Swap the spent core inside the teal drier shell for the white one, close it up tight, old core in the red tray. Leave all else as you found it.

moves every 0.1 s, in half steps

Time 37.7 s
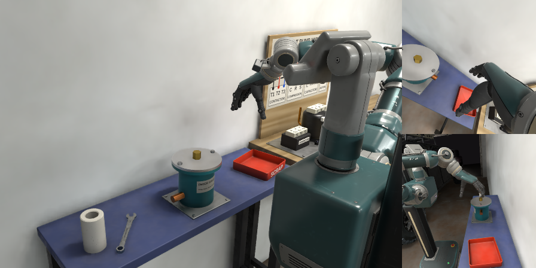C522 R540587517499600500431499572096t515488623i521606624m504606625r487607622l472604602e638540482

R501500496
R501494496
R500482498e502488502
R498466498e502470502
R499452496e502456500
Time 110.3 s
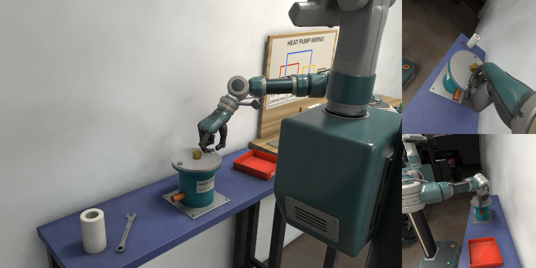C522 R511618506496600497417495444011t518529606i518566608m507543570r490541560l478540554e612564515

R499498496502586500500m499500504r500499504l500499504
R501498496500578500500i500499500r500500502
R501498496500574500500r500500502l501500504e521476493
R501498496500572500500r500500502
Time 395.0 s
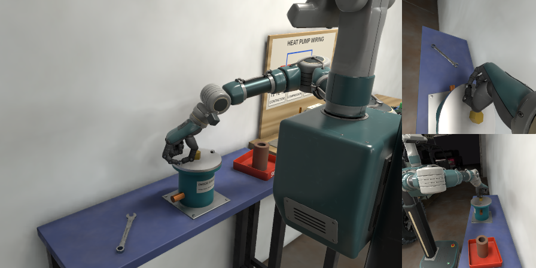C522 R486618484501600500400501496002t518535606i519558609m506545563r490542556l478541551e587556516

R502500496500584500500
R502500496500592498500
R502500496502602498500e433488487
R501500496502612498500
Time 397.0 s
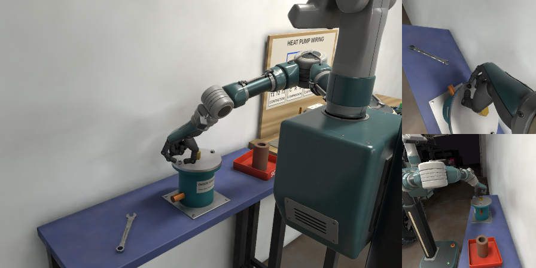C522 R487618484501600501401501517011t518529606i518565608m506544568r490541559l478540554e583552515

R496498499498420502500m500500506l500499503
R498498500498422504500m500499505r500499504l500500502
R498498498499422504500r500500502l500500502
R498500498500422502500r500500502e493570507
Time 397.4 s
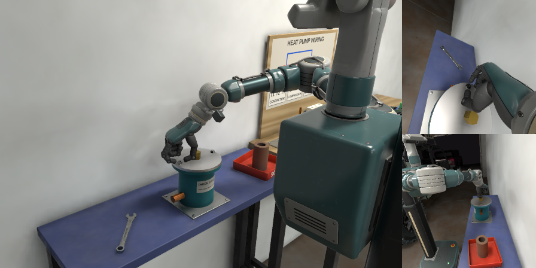C522 R486617484500600500407500463010t518529606i518565608m506543574r490540565l478540557e587556516

R499502496500414500500l500500502e471584504
R501504496500404500500
R499500496500392500500
R499498494500384500500l501499501
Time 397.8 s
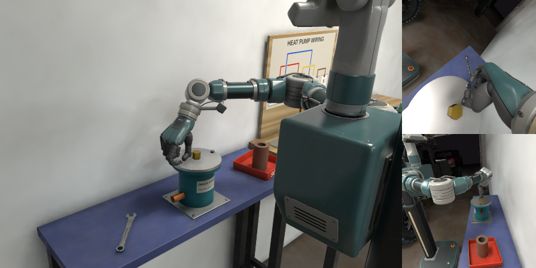C522 R486617484501600500450500413010t518529606i518565608m506543574r490540566l478540559e578570515

R499500492500380500500e397512473
R501500492500380502500e395500467
R501498496500408500500
R502498498502452500500
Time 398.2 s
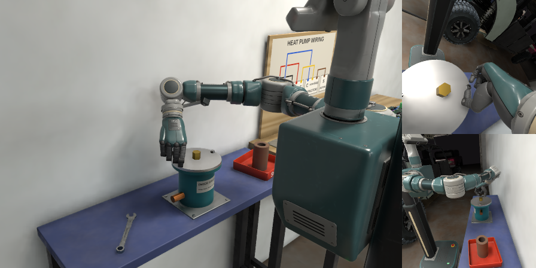C522 R486617483500600499519499402010t518529606i518565608m506543574r490540566l479539560e560572509

R502502500
hold
hold
R499500496
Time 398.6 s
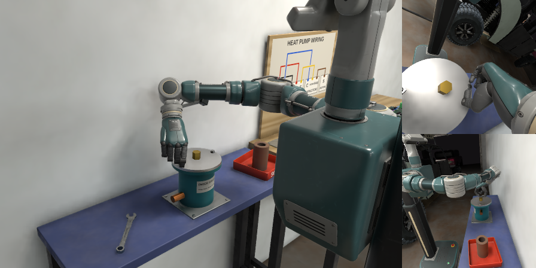C522 R486618483500600500521500402010t518529606i518565608m506543574r490540566l479539560e558571509

hold
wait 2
Rt499505501i500495500
hold
Ri500495500
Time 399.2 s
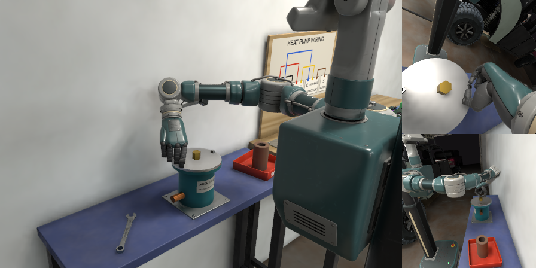C522 R486618483500600500521500402005t517533607i518562608m506543574r490540566l479539560e558571509

Ri500495500
Ri501495500
Rt500498499i500498499
Rt501502497i501496497m500500498r500500498l500501498
Rt501507496i501493495m500500497r500500497l501500497
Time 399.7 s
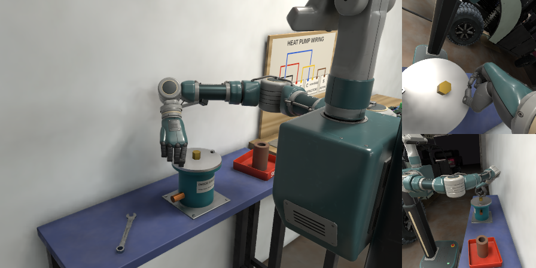C522 R486618483500600500521501402002t518534605i518558608m506543573r490540565l479539559e558571509

R500500498500518500500t501507496i502492495m500500497l501500497
R502500498500548500500t501508497i502490495m500500497r500500497l501500497
R502500500500580500500m500500497r500500497e569498527
R502500500500604498500m500500497l500500498
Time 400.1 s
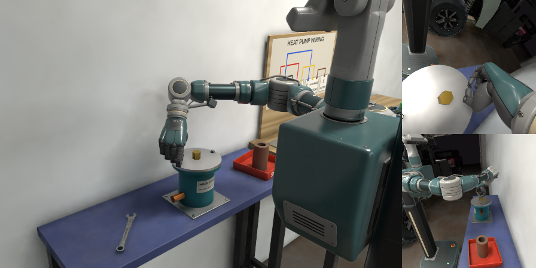C522 R486618483500600501483501401002t517534605i519558608m507543569r491540561l480539555e566572512

R502500500500616500500m500500497r499500497l500500498
R502500500500618500500e592476520
R502500498500610502500m500500497r500501497l500501498e575454512
R502500498500596502500
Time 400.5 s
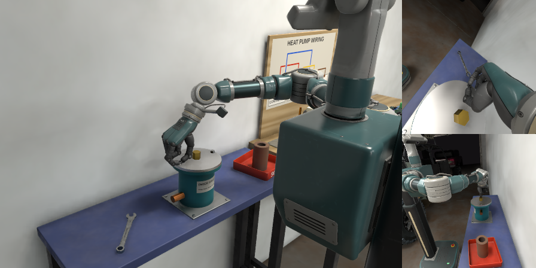C522 R486618483500600500419501441001t518535606i518558608m507543565r490540558l479540553e583566516

R502500498500586502500e534450500
R501500496500580500500m500501498r499501499l500501499
R501500496500580498500e503448494
R502500496500578498500
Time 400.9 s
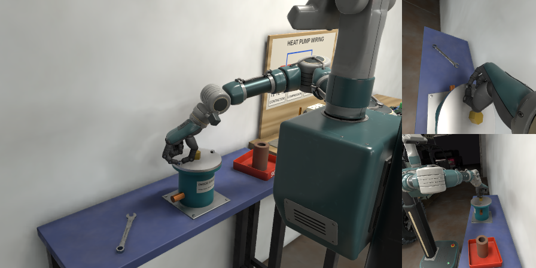C522 R486618484501600500400501493002t518535606i518558608m507544563r490541557l478541552e587556515

R503500494500582498500m500501500r500502499l500501499e479470493
R503500494500590500500
R501500494502600500500e439486488
R501500494502610498500
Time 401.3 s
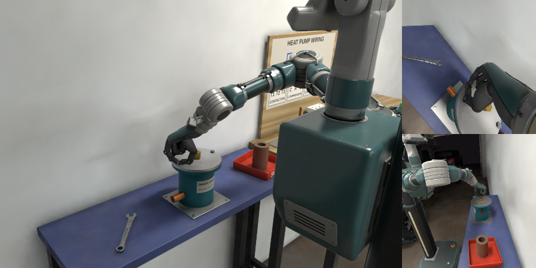C522 R486618484500600499416500554002t518535606i518558608m507545563r490543556l478542551e580552514

R501500496502618498500e397486471
R501500496502622498500
R501500496502614498500e398500461
R501500494502576498500
